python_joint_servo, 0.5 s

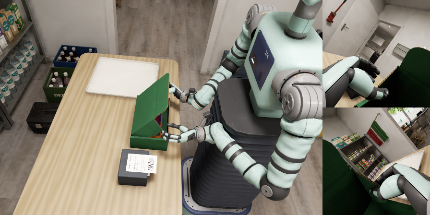R joints 5 16 -53 98 75 86 -21, 423 -110 137, 94 33 1, 33 -94 1, 0, tips 12 36 103, 14 45 102, 3 48 105. L joints -1 26 -55 110 75 81 -27, 378 122 150, 90 -43 -6, -44 -89 -14, 36, tips 13 -15 104, 18 -64 105, 4 -64 105. Torso joints 342. Base. Camera 444 709 919, -4 -67 -74, -100 -3 8
right.servo_j([0.083, 0.286, -0.918, 1.718, 1.312, 1.494, -0.370])
right.gripper.move(0.000)
right.move_thumb(0.012, 0.036, 0.103)
right.move_index(0.014, 0.045, 0.102)
right.move_middle(0.003, 0.048, 0.105)
left.servo_j([-0.021, 0.453, -0.965, 1.927, 1.311, 1.414, -0.479])
left.gripper.move(0.036)
left.move_thumb(0.013, -0.015, 0.104)
left.move_index(0.018, -0.064, 0.105)
left.move_middle(0.004, -0.064, 0.105)
torso.move(0.342)
base.move(0.000, 0.000, 0.000)

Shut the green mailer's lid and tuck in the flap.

right.servo_j([0.086, 0.291, -0.922, 1.722, 1.327, 1.485, -0.368])
right.move_thumb(0.015, 0.063, 0.088)
right.move_index(0.016, 0.033, 0.097)
right.move_middle(0.005, 0.028, 0.093)
left.servo_j([0.028, 0.723, -0.973, 2.097, 1.446, 1.246, -0.633])
left.move_thumb(0.012, -0.016, 0.104)
